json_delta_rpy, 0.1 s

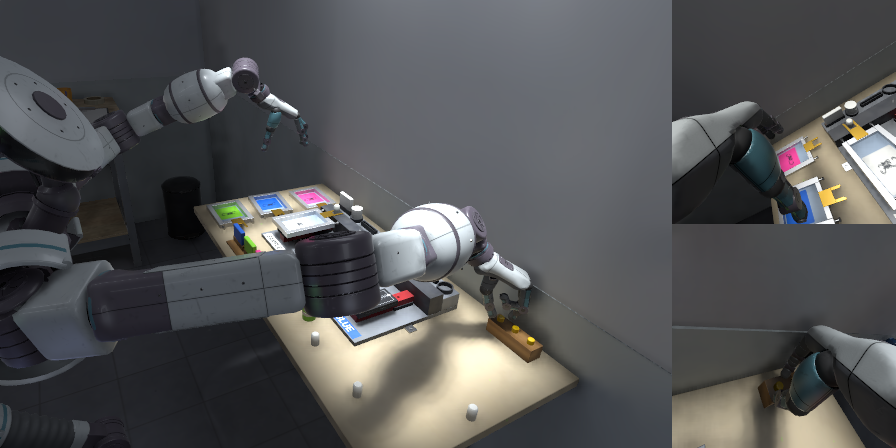R 1013 -377 922, 5 -4 -100, 69 -72 6, 12, tips 21 35 153, 23 80 155, 8 54 93. L 824 433 1123, 0 0 -100, -100 0 0, 119, tips 22 14 152, 30 -130 154, 6 -130 154. Base. Camera 189 -933 1616, 47 75 -46, 86 -51 4

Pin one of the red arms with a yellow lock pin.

{"right": {"position": {"x": 0.3, "y": -0.3, "z": -2.1}}}
